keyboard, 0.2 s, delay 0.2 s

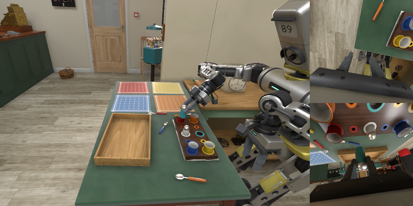R 164 403 717, -68 70 -20, 29 0 -96, 29. L 333 403 402, 0 100 0, -8 0 100, 50. Base. Camera 543, 2 46 89, 100 -4 0

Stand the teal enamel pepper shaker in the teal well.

R> d26 f3 s13 q1 x6
